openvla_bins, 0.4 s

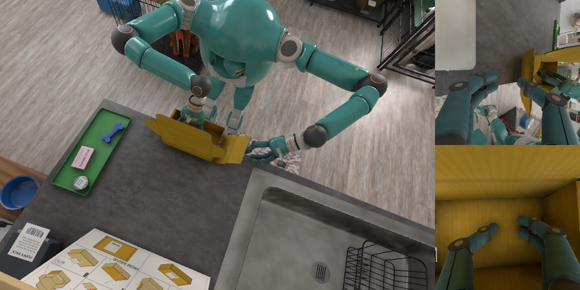R -122 -37 886, -29 66 69, -92 -40 -1, 31, tips 0 -24 145, 12 24 146, -12 24 146. L 128 37 836, -79 28 54, -60 -54 -60, 32, tips 0 25 146, 12 -24 147, -12 -24 147. Base. Camera 829, 8 -39 -92

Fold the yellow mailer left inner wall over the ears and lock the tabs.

128 128 128 128 128 128 85 128 128 128 128 128 128 128 128 128 92 103 107 123 140 122 65 128 128 128 128 128 128 128 128 128 128 128 128
